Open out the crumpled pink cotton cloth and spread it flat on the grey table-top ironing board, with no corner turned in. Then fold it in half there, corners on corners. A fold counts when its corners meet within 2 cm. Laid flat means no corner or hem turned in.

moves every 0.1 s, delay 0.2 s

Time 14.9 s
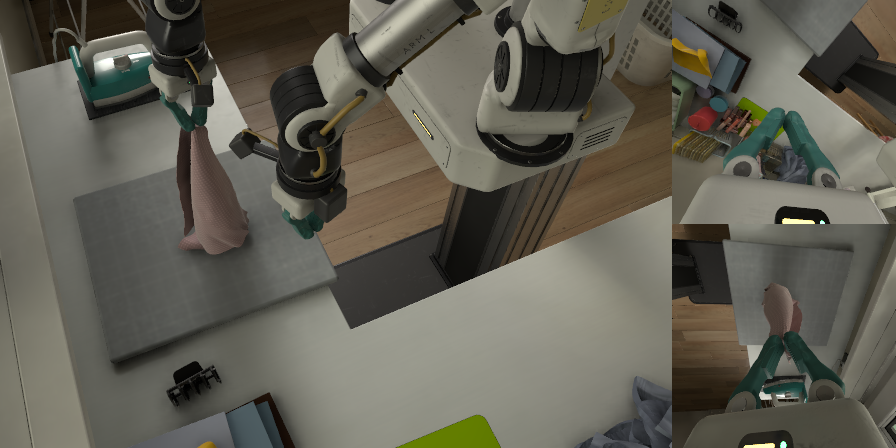C555 R452657400498599489426492433001e505566450 L493657357498600500570501571000e557560375

hold
hold
hold
hold
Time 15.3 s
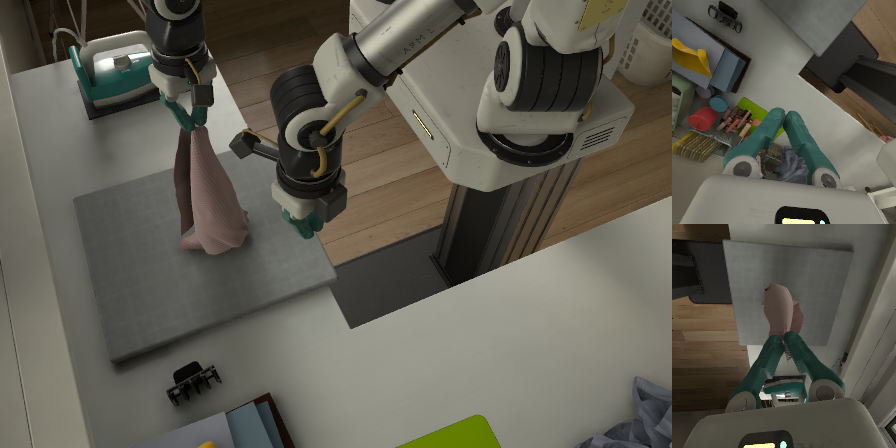C555 R452657400498599489426492433001e505566450 L493657357498600500570501571000e557560375

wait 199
R500497501500502500500 L498503503500499502500
R498495501499504501500 L495507505501497505510
R496493501499507501500 L492511507502494508507
R495491501499509501500 L490515508502492511509
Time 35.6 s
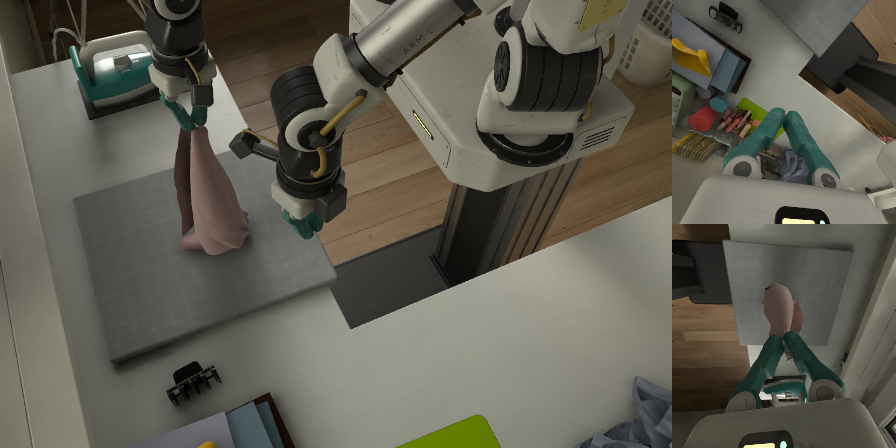C555 R452657400498599490425492434001e505566450 L493658357497600500570502572000e557561375

R494488500498510502500 L487519510503491513500
R493487500498512502500 L485521511503490514507
R492487501498513502500 L484522511503489515500
R492487501498512502500 L484521512503489515503
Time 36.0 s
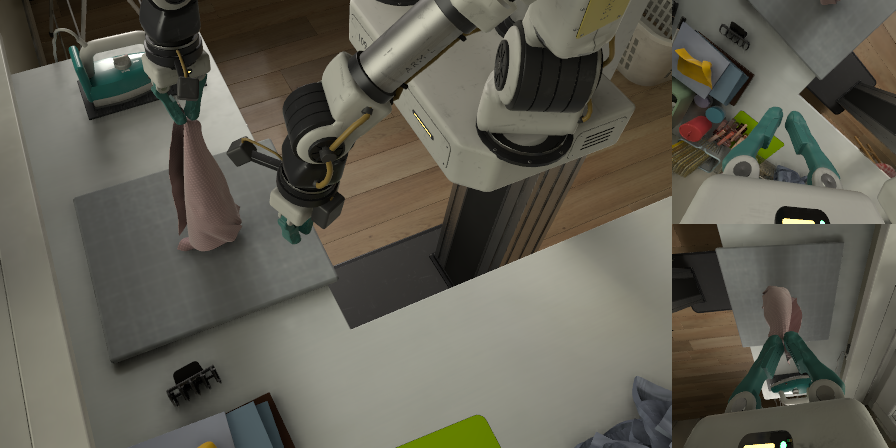C555 R449653400495599488418489444001e506566451 L488664360482598503561509579008e556562372

R492488501498512502500 L485520513503489515500
R492489502498513502500 L485518515503489516503
R492489502497513502500 L486516516503490516500
R491489502497512501500 L487515517503490515500
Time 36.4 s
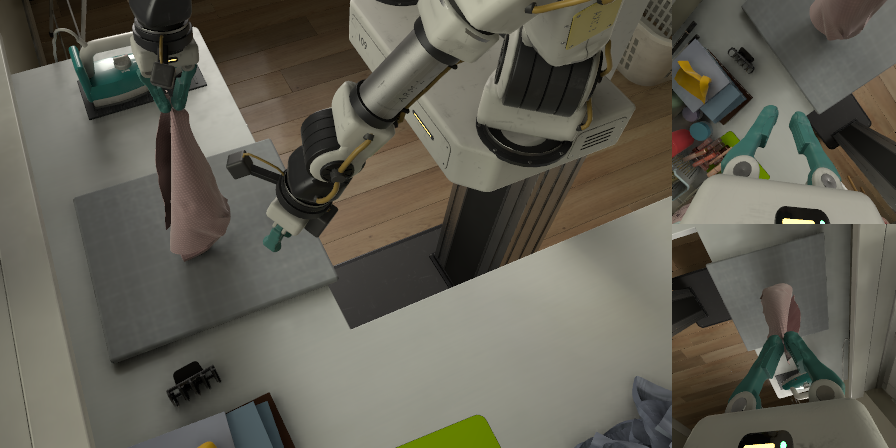C555 R446648400490599487409485460001e507565452 L481674364461592503545516588014e549565368

R492490502497512501500 L487513517503489515500
R492491501497513501500 L487511517502489515505
R492492501497513501500 L489510517502489515500
R492493501497512500500 L489510518503489515500
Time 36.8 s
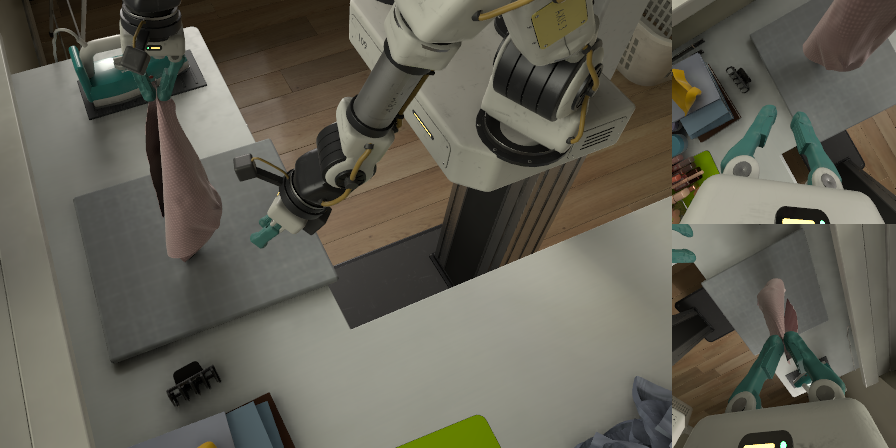C555 R442644400485598485404482479001e508564453 L475681371441581499526520594017e537568371

R492493501497512500500 L490509519503489515500
R491493502497513500500 L490508520503489515504
R491493502497513500500 L490506521503490515500
R492493502496512500500 L490506521503490515500
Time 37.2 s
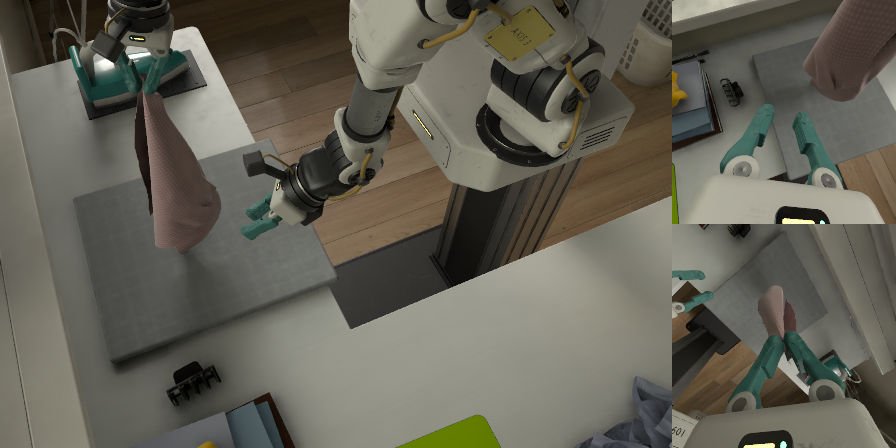C555 R438641400482597484402481498001e508564452 L469686379426567492506519598022e525576370

R492493502496512500500 L491506521503489515500
R491494502497513500500 L491505522503489515504
R492494502497513500500 L491505521503489515500
R492494502496512500500 L492505521503490515500
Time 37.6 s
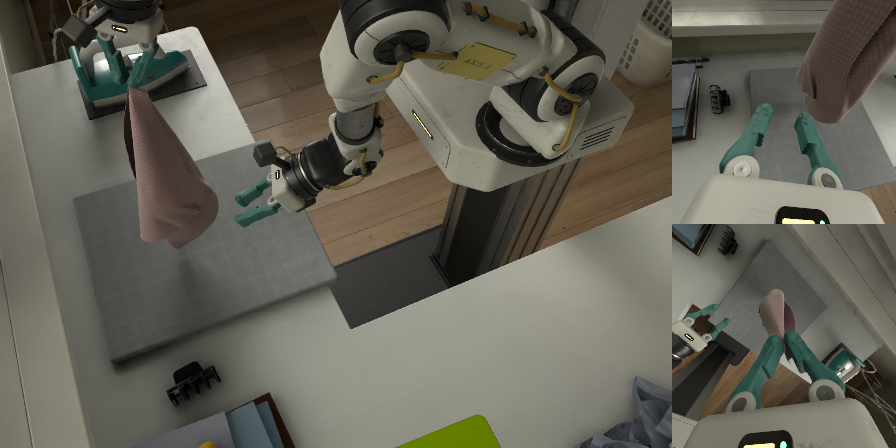C555 R434638401479596482403482518001e507565452 L465689387415550482487514598026e512589371

R492494502496511500500 L493505519502491514500
R493495501497510500500 L494504518502492512500
R496496501498508500500 L495503513502493509500
R498497501499505500500 L497502509501495507503
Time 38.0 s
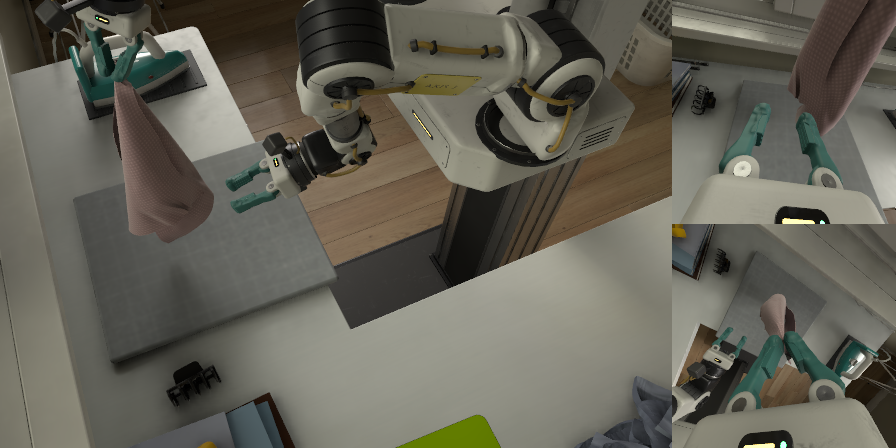C555 R430636401476595481408484536001e507565451 L461691396410533470470505595030e503604376

R499497501499503500500 L499500505501498504503
L501500501500500501503
R501499500500500500500 L501499500500500500503
hold
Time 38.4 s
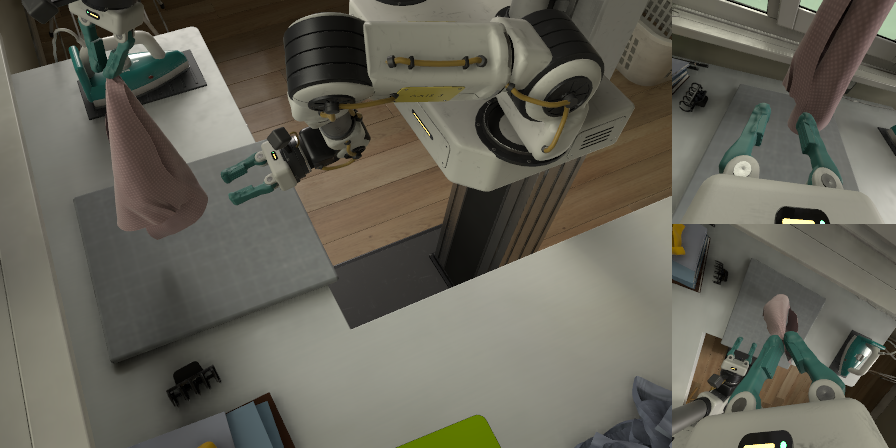C555 R428635402475595481411485544001e506566451 L459693400410524464463500593030e500612380

hold
hold
hold
hold
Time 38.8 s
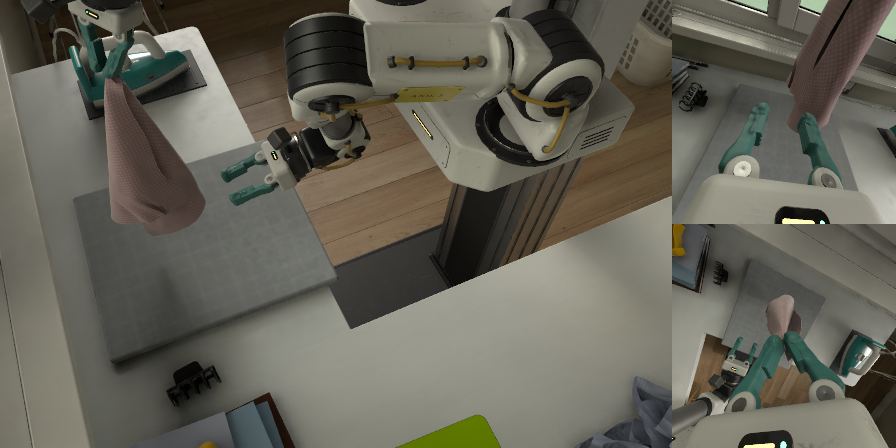C555 R428635402475595481411486544001e506566451 L459693400410524464463500593033e500612380

R503498501 L501499499
hold
hold
R501499500
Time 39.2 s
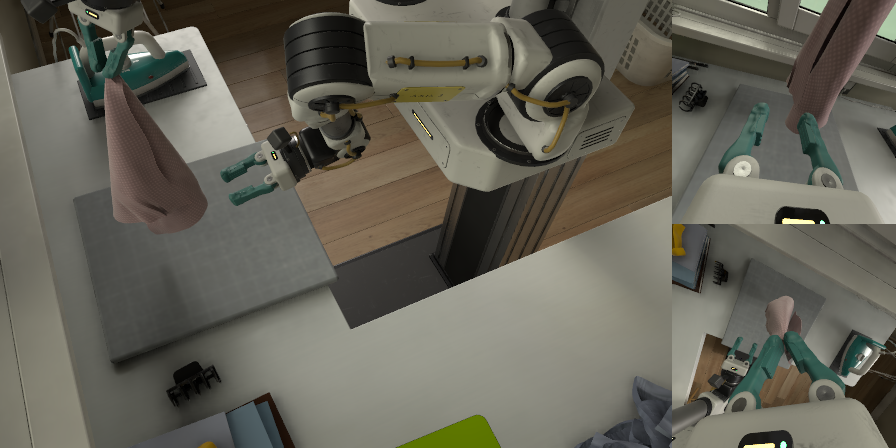C555 R428635402475595481411486544001e506565451 L459693400410524464463500593033e500612380

hold
hold
hold
hold
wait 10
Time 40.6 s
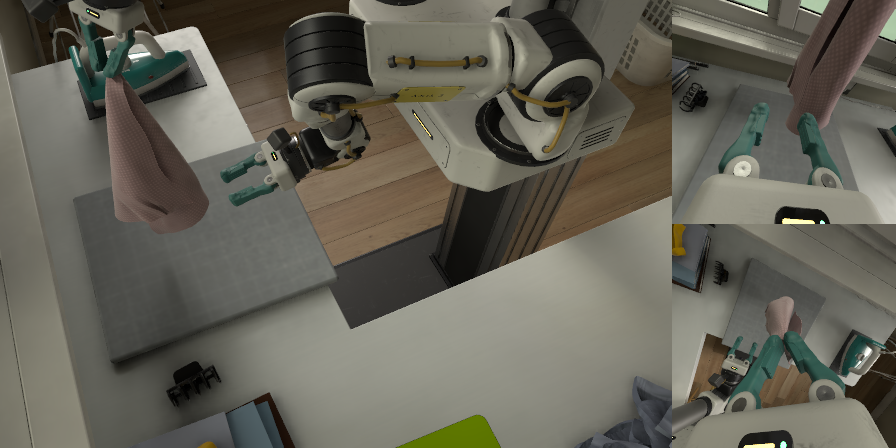C555 R428635402475595481411486544001e506565451 L459693400410524464463500593033e500611380

hold
hold
hold
hold
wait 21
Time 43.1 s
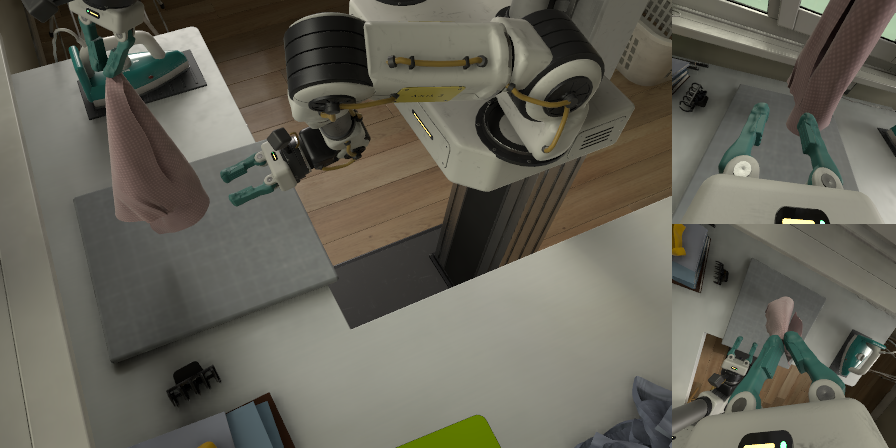C555 R428635402475595481411486544001e506565451 L459693400410524464463500593033e500611380

hold
hold
hold
hold
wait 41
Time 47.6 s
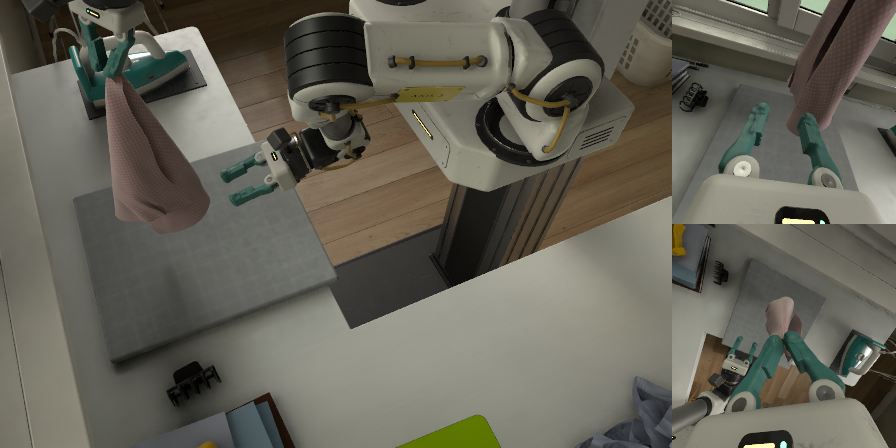C555 R428635402475595481411486544001e506565451 L459693400410524464463500593033e500611380

hold
hold
hold
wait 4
L497495499500501500500
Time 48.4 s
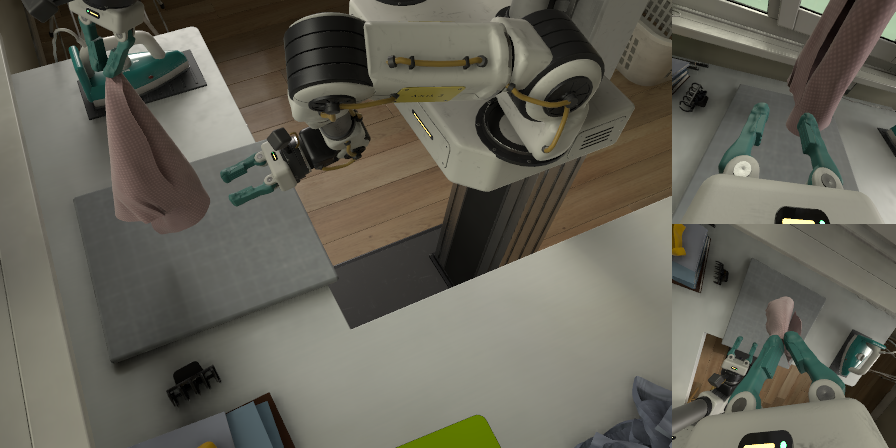C555 R428635402475595481411486544001e506565451 L459693400410524464463500593033e500611380

L491489498
L483483497500502500500
L478477496500502500500
L476475496500503500500
L476476496
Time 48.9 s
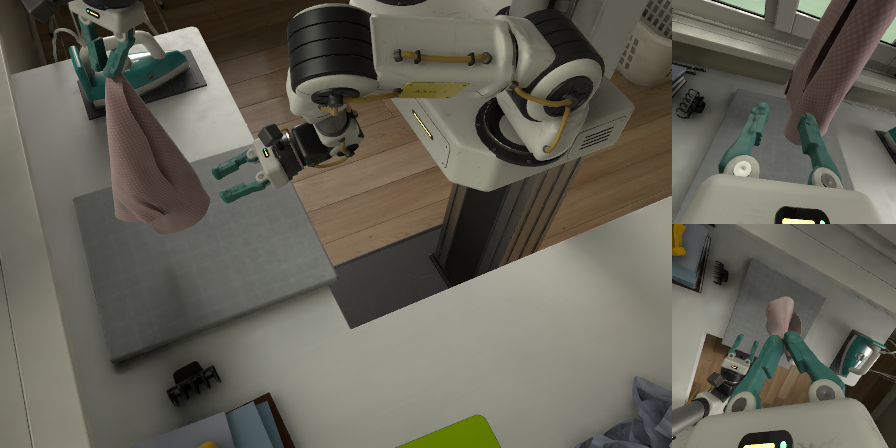C555 R428635402475595481411486544001e506565451 L455689399409524465464500593033e501607379

L479481497500502500500
L484488499
L486494500
L486497501
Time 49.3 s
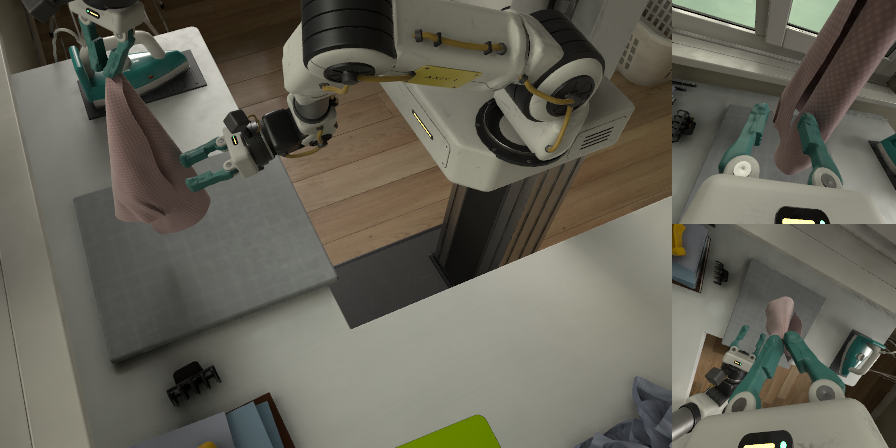C555 R428635402475595481411486544001e506565451 L444679397408524468467500595033e505598377

L487499501
L489500499
L490501497
L490502496
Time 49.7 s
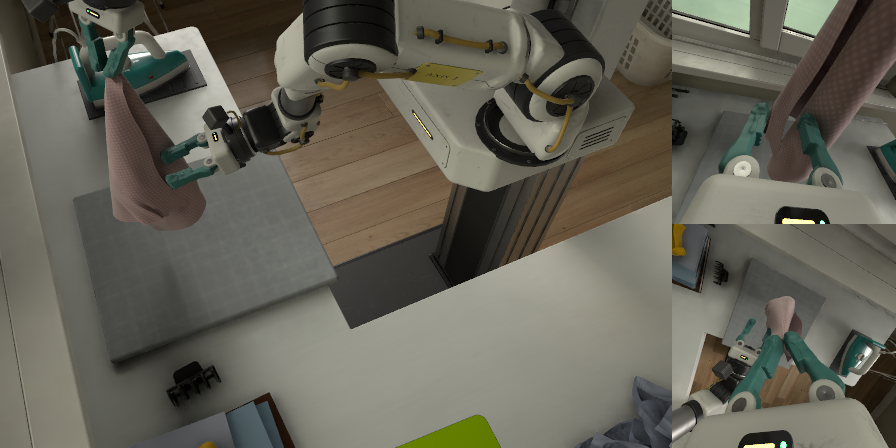C555 R428635402475595481411486544001e506565451 L438678397408524469468500595033e505598378

L491502496
L492501496
L495501498
L499500499
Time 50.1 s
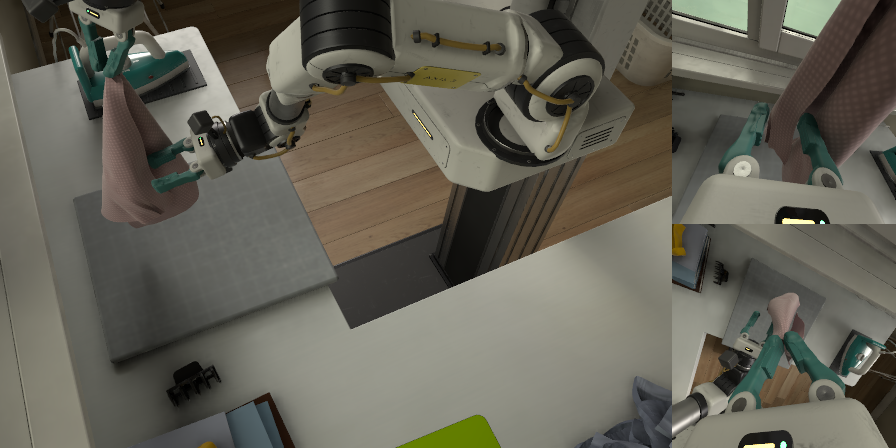C555 R428635402475595481411486544001e506565451 L433679395408524469468500595033e504599377

hold
hold
hold
hold
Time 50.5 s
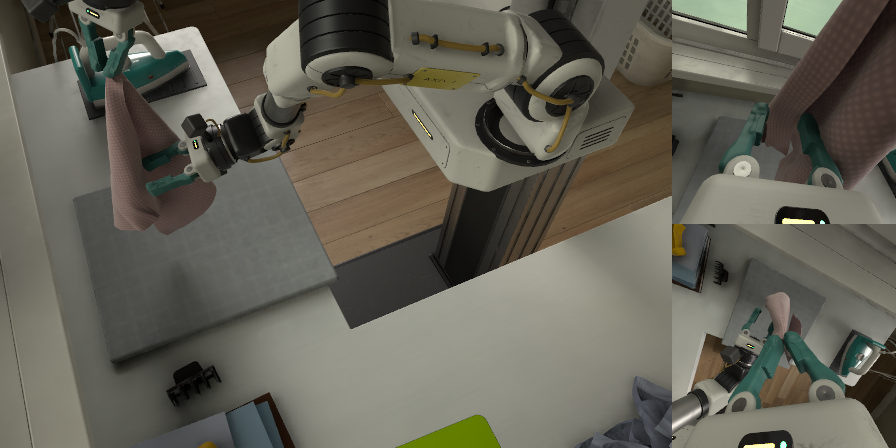C555 R428635402475595481411486544001e506565451 L431680395408524469468500595033e504600377

hold
hold
hold
hold
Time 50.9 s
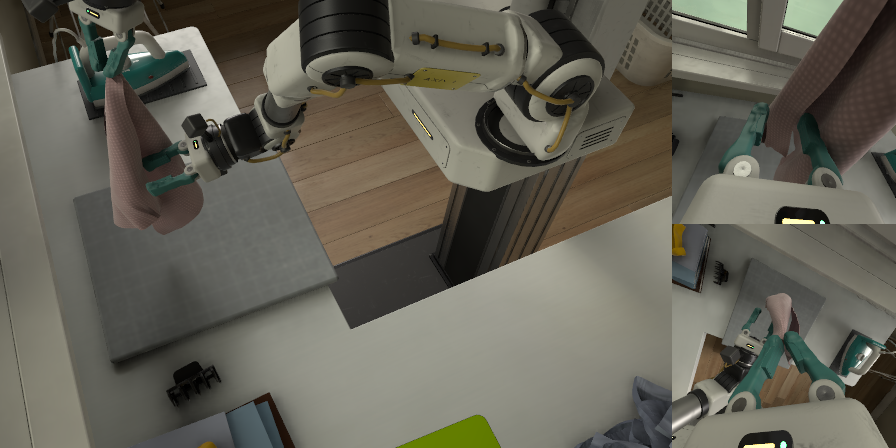C555 R428635402475595481411486544001e506565451 L431680395408524469468500595033e504600377

hold
hold
hold
hold
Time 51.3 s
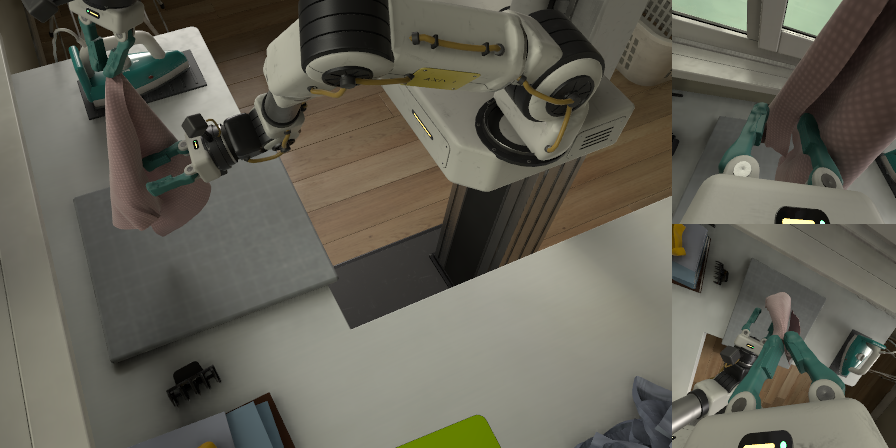C555 R428635402475595481411486544001e506565451 L432680395408524469468500595033e504600377

hold
hold
hold
hold
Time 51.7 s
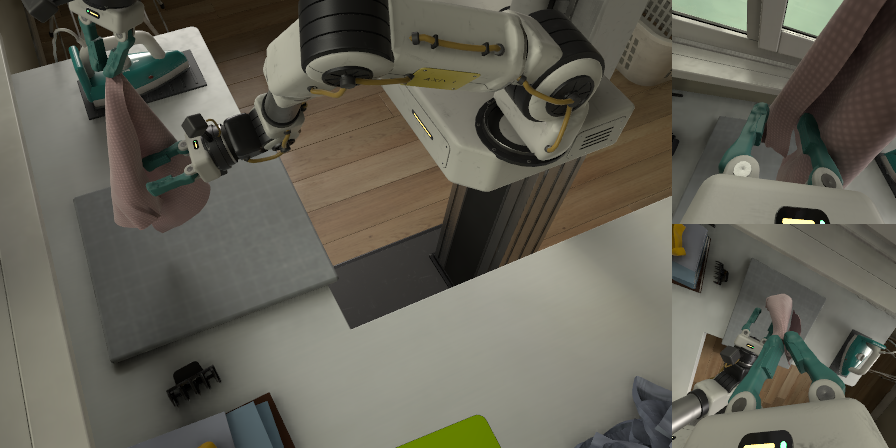C555 R428635402475595481411486544001e506565451 L432680395408524469468500595033e504600377

hold
hold
hold
hold
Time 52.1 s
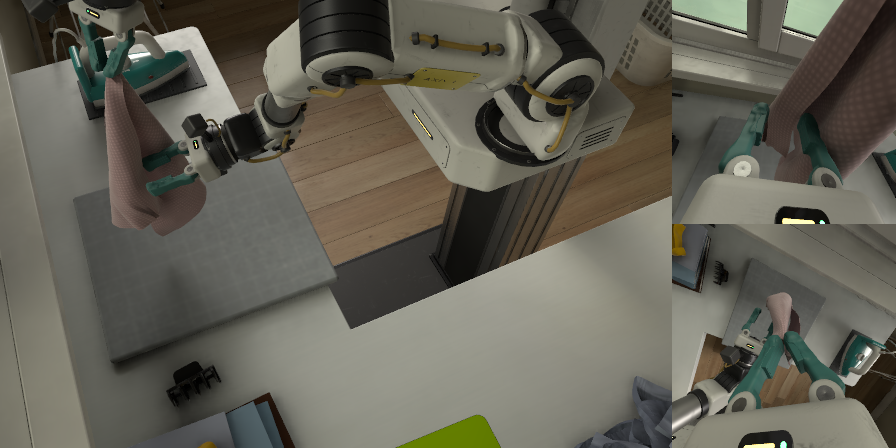C555 R428635402475595481411486544001e506565451 L432680395408524469468500595033e504600377

hold
hold
hold
hold
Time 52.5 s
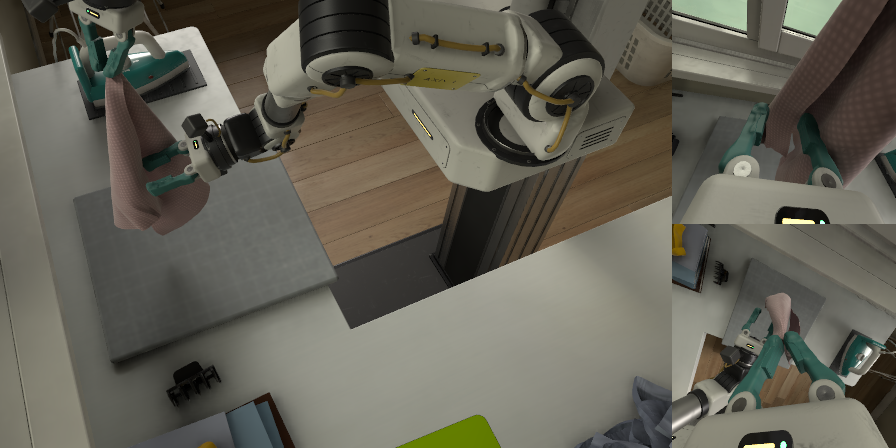C555 R428635402475595481411486544001e506565451 L432680395408524469468500595033e504600377

hold
hold
hold
hold
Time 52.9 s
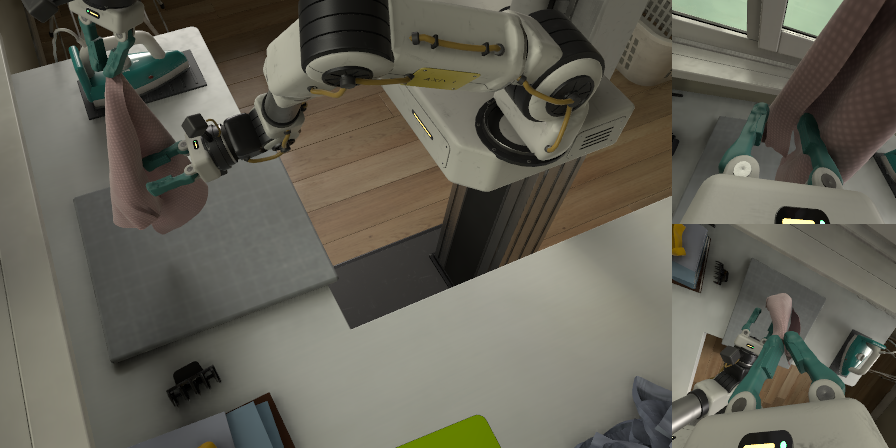C555 R428635402475595481411486544001e506565451 L432680395408524469468500595033e504600377

hold
hold
hold
hold
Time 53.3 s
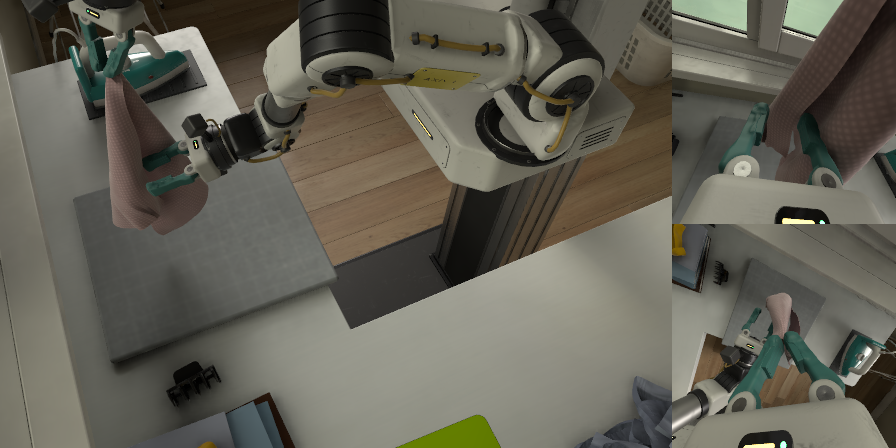C555 R428635402475595481411486544001e506565451 L432680395408524469468500595033e504600377

hold
hold
hold
hold
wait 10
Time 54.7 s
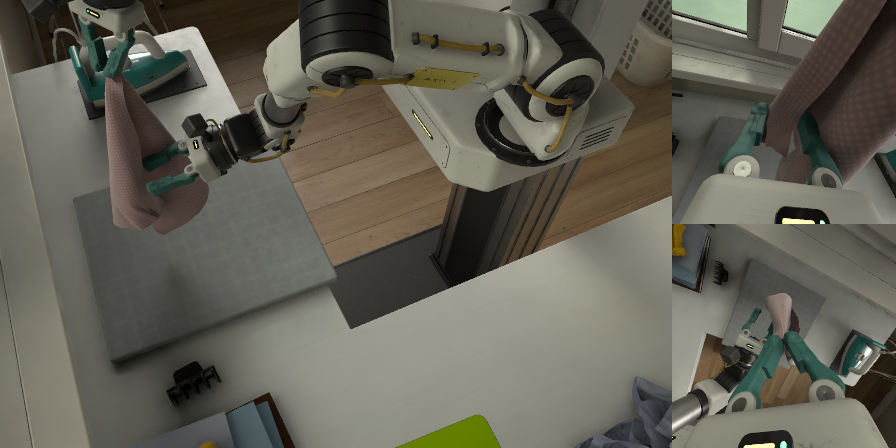C555 R428635402475595481411486544001e506565451 L432680395408524469468500595033e504600377

hold
hold
hold
hold
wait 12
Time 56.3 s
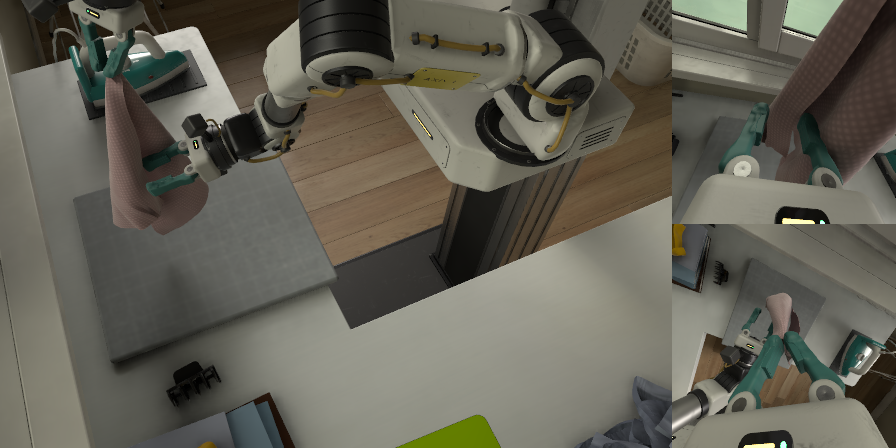C555 R428635402475595481411486544001e506565451 L432680395408524469468500595033e504600377

hold
hold
hold
hold
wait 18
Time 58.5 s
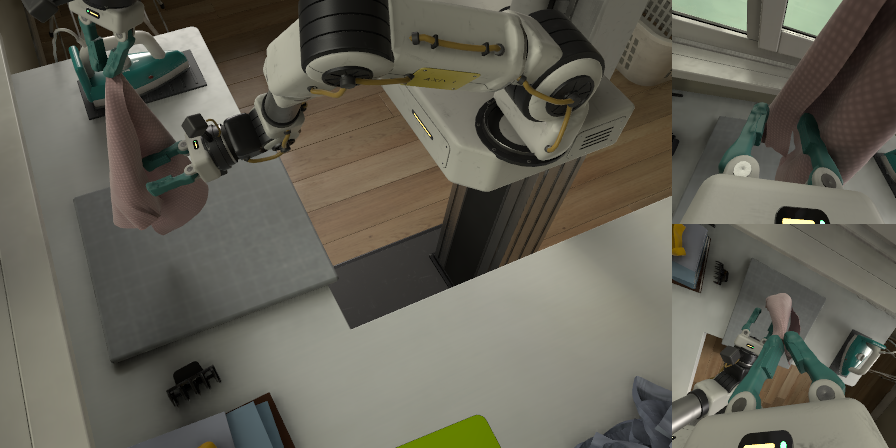C555 R428635402475595481411486544001e506565451 L432680395408524469468500595033e504600377

hold
hold
hold
hold
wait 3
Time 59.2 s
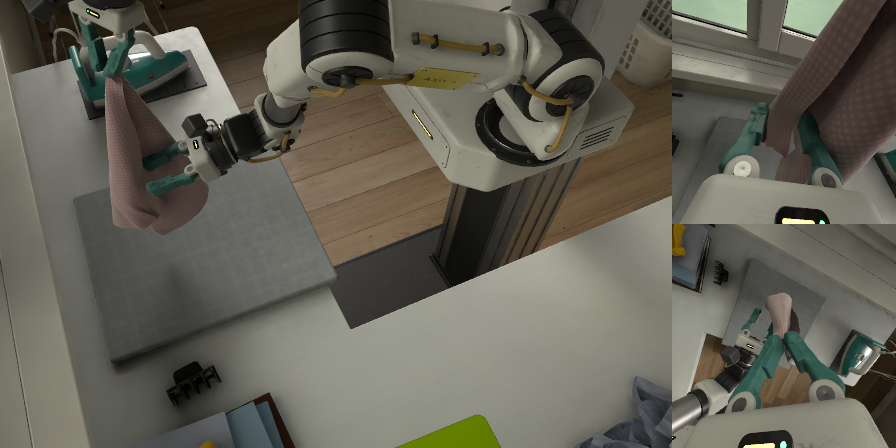C555 R428635402475595481411486544001e506565451 L432680395408524469468500595033e504600377

hold
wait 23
L505498502499502500500
L509497504499504500500
L510496505500505501500e503496494
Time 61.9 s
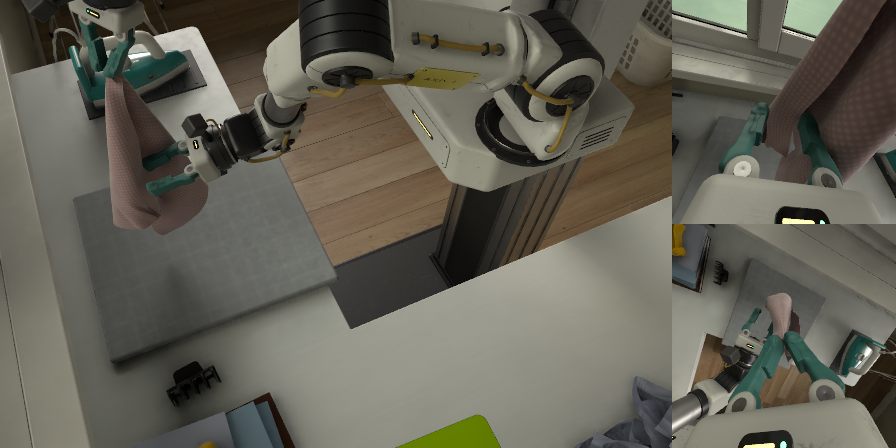C555 R428635402475595481411486544001e506565451 L432680395408524469468500595033e504600377

L510496505500505501500
L509497507500505500500
L507497508500505500500
L504497509500505500500
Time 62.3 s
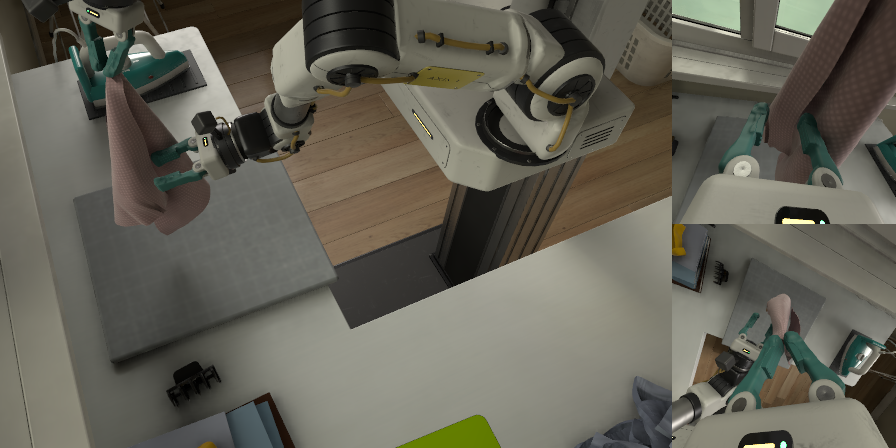C555 R428635402475595481411486544001e506565451 L435678396406524475474500597033e505598376

L502498508500504500500
L501499506500503500500
hold
hold
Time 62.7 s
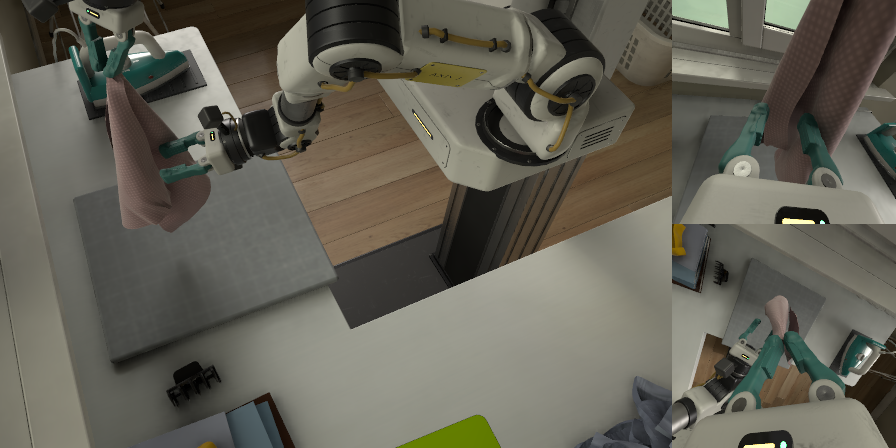C555 R428635402475595481411486544001e506565451 L437678400405524481481500598033e506597376

hold
hold
hold
hold
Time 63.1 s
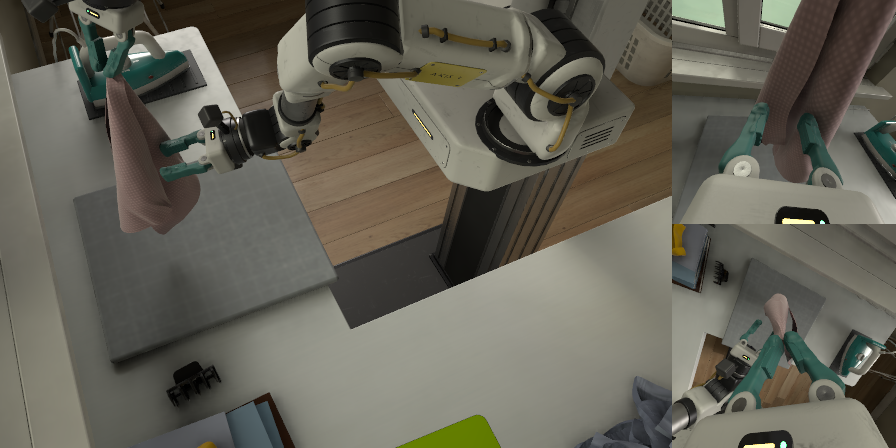C555 R428635402475595481411486544001e506565451 L437678400405524482482500598033e506596376

hold
hold
hold
hold
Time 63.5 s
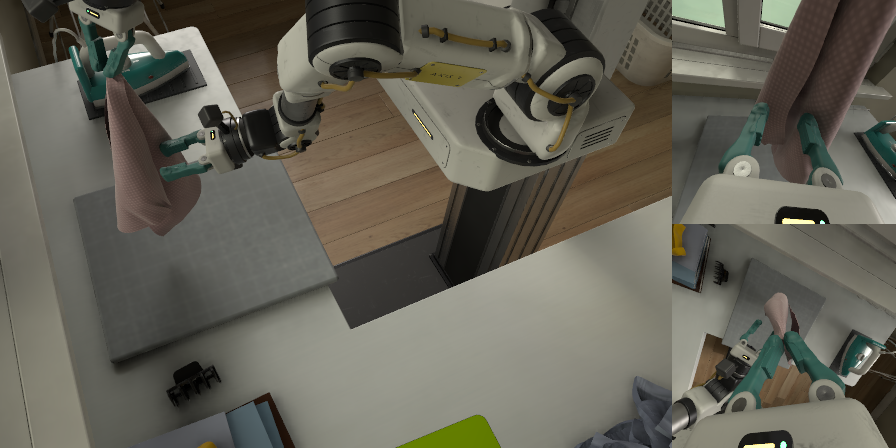C555 R428635402475595481411486544001e506565451 L437678400405524482482500598033e506596376

hold
hold
hold
hold
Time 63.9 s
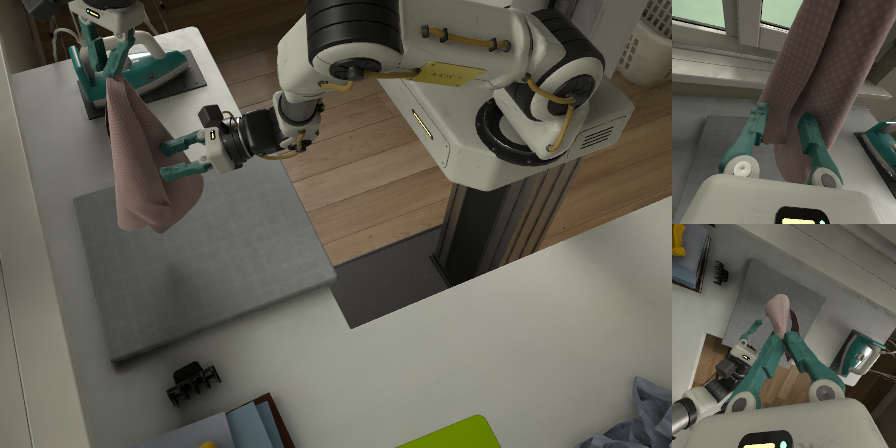C555 R428635402475595481411486544001e506565451 L437678400405524482482500598033e506596376

hold
hold
hold
hold
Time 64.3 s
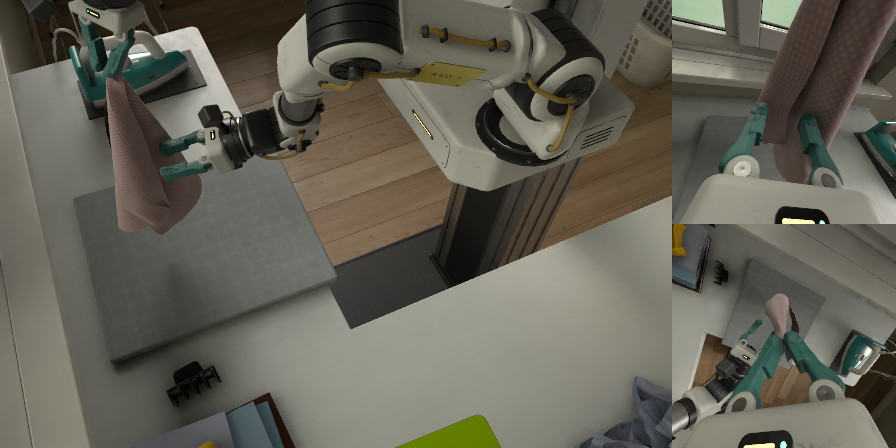C555 R428635402475595481411486544001e506565451 L437678400405524482482500598033e506596376

hold
hold
hold
hold
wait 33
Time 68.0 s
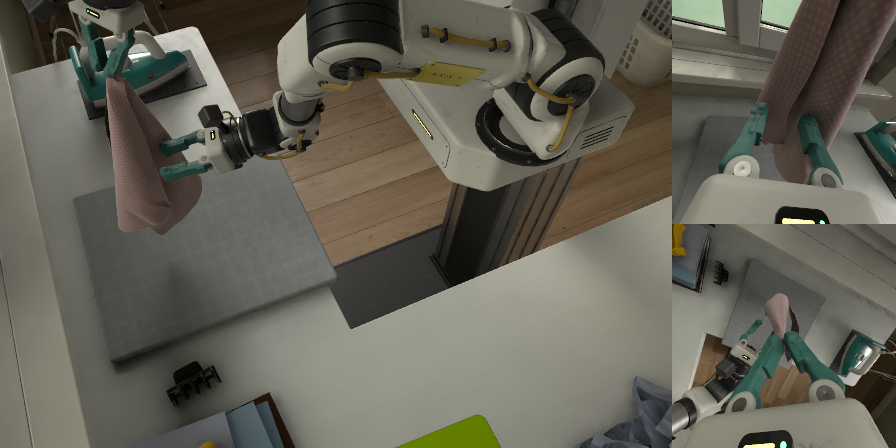C555 R428635402475595481411486544001e506565451 L437678400405524482482500598033e506596376

hold
hold
hold
hold
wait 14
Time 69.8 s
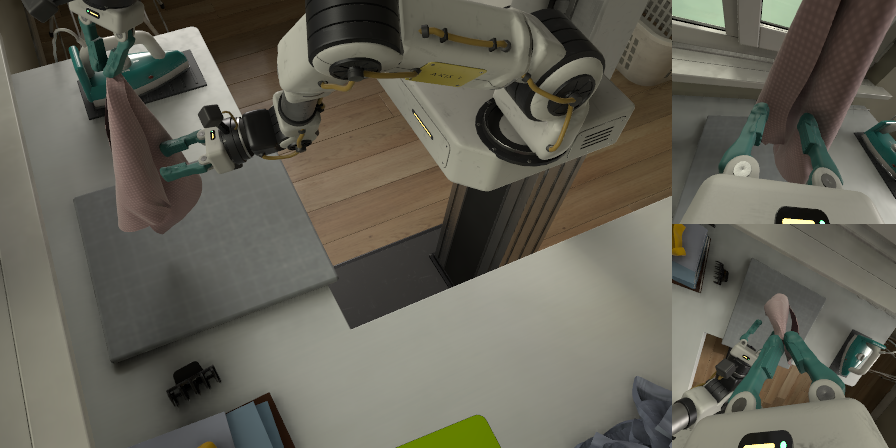C555 R428635402475595481411486544001e506565451 L437678400405524482482500598033e506596376

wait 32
L495502499
L488505498
L483505496
L483505495501498500500
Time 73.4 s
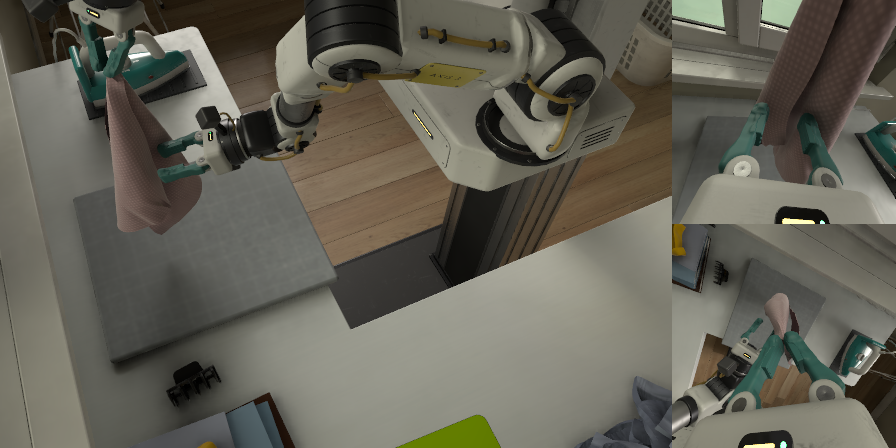C555 R428635402475595481411485544001e506565451 L435679400405524482482500598033e505597376

L485504494501496500500
L489503493500494500500
L496501494500494500500
L501501495500494500500
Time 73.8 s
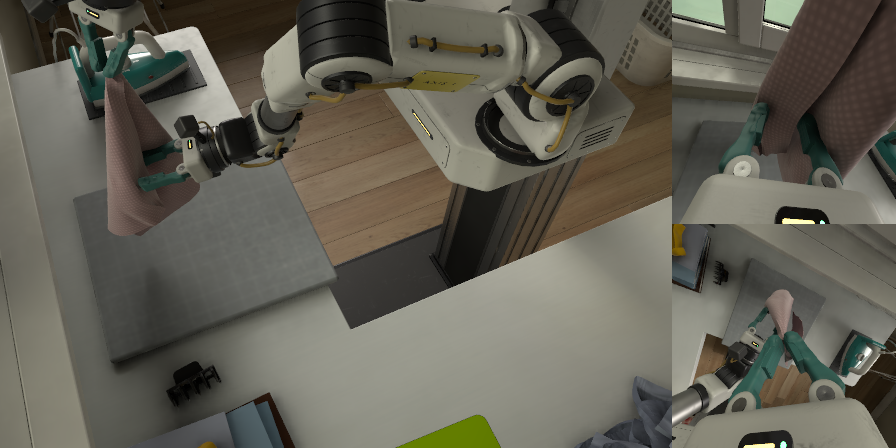C555 R428635402475595481411485544001e506565451 L428681398405524479478500598033e504601377

L504501495500493500500
L505500495500493500500
L506500496500493500500
L506500496500493500500
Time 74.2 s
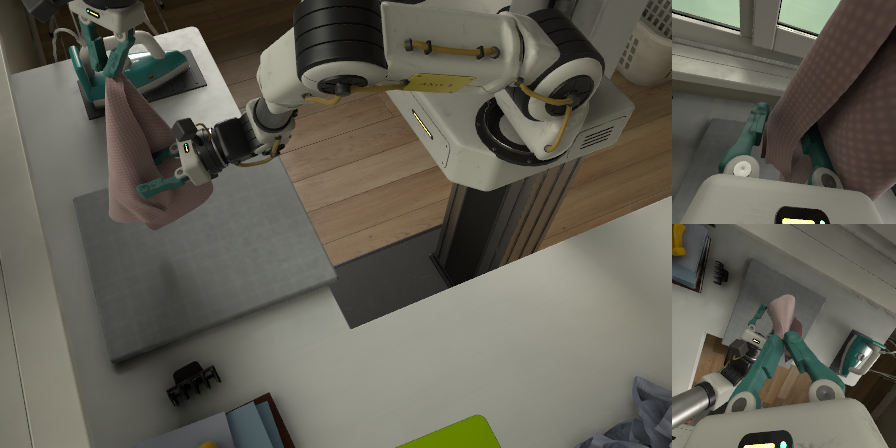C555 R428635402475595481411486544001e506565451 L428682395408524470469500595033e503603378

L505500495500493500500
L505501495500493500500
L506501496500494500500
L505500496500495500500
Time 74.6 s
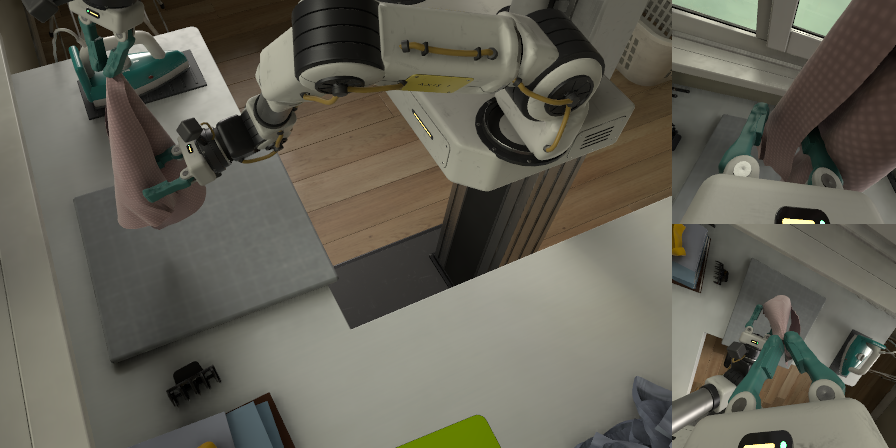C555 R428635402475595481411486544001e506565451 L430682393411524460459500591033e502604379

L503499498
L502499500499498500500
hold
L501499500500500501500
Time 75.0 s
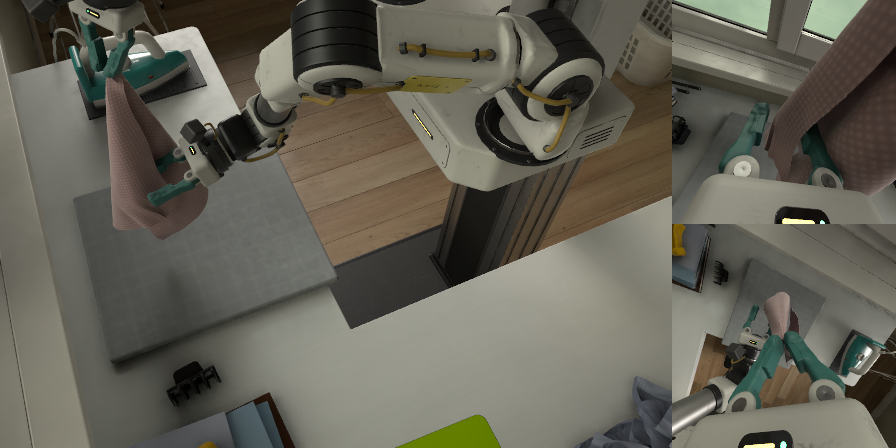C555 R428635402475595481411486544001e506565451 L431683392414524455454500589033e502605379

hold
L501499500
hold
hold
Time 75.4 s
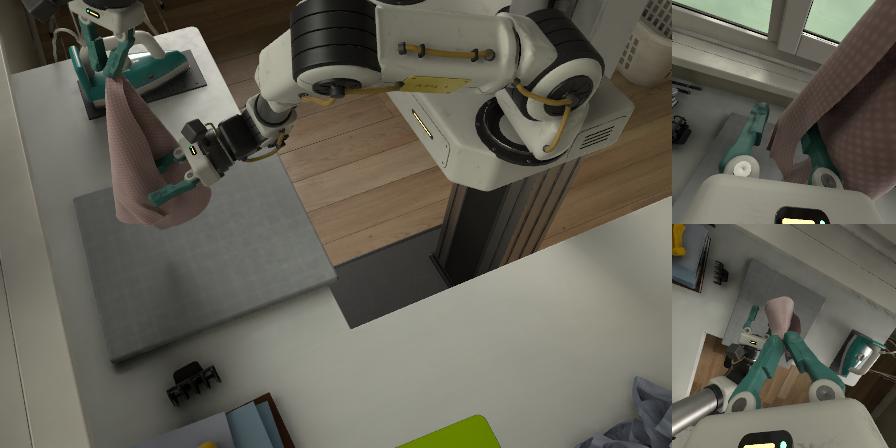C555 R428635402475595481411486544001e506565451 L431683392414524455453500588033e501605379

hold
hold
hold
hold
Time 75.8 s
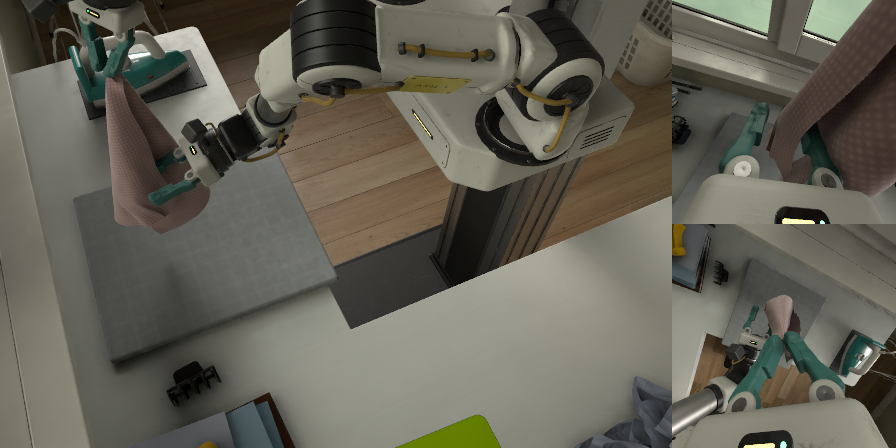C555 R428635402475595481411486544001e506565451 L431683392414524455453500588033e501605379

hold
hold
hold
hold
hold
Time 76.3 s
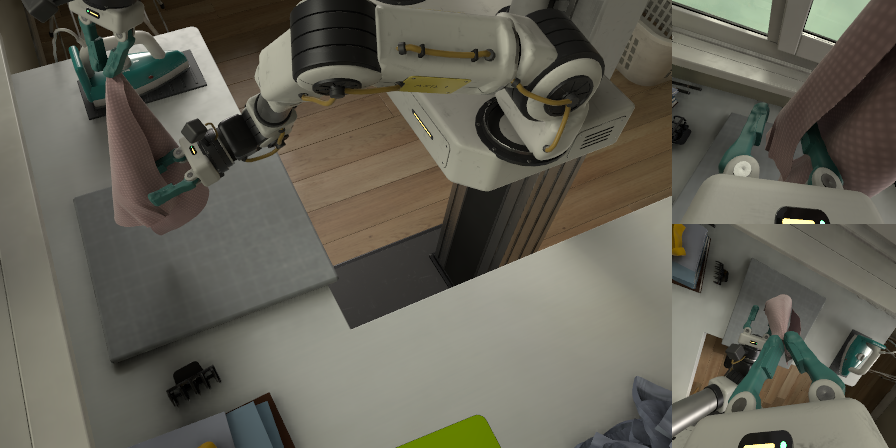C555 R428635402475595481411486544001e506565451 L431683392414524455453500588033e501605379

hold
hold
hold
hold
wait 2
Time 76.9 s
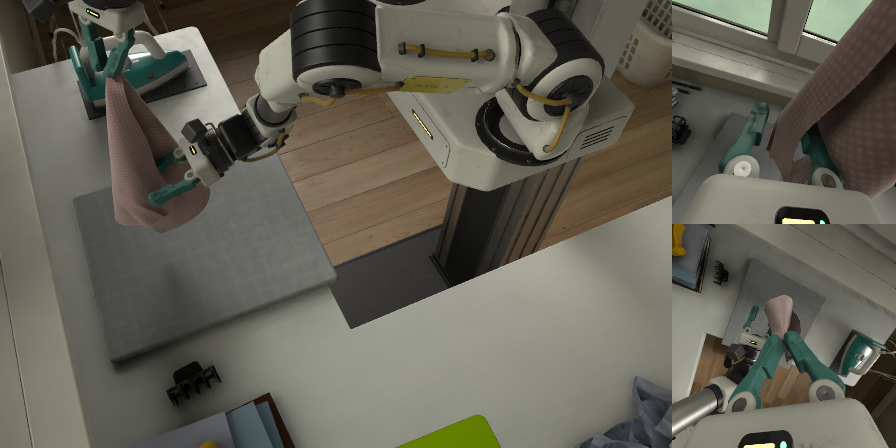C555 R428635402475595481411486544001e506565451 L431683392414524455453500588033e501605379

hold
hold
hold
hold
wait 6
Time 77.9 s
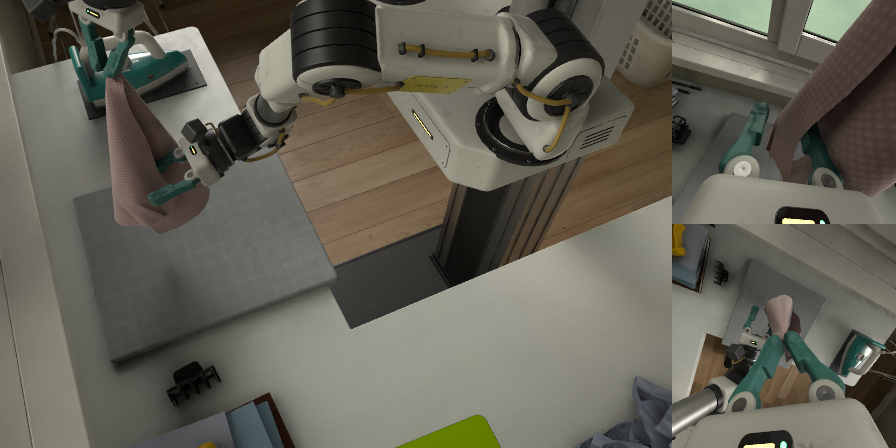C555 R428635402475595481411486544001e506565451 L431683392414524455453500588033e501605379

hold
hold
hold
hold
hold
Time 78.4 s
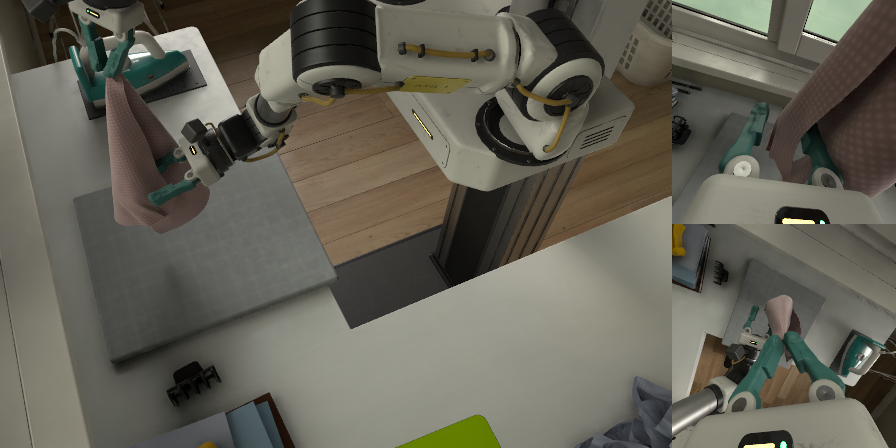C555 R428635402475595481411486544001e506565451 L431683392414524455453500588033e501605379

hold
hold
hold
hold
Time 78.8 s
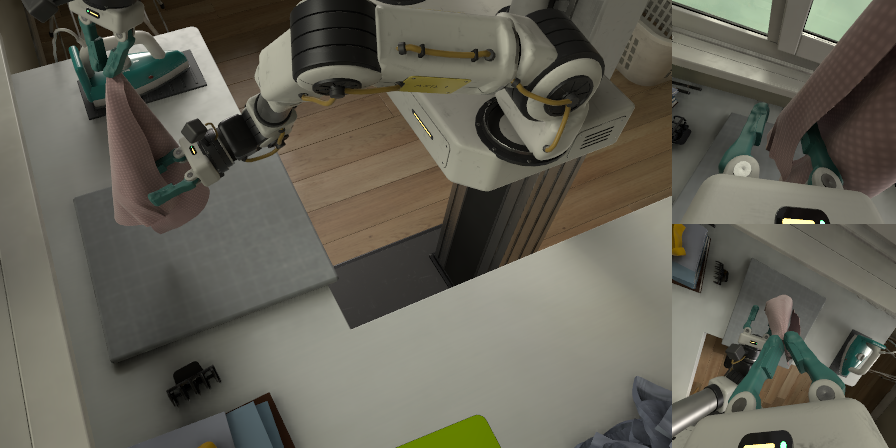C555 R428635402475595481411486544001e506565451 L431683392414524455453500588033e501605379

hold
hold
hold
hold
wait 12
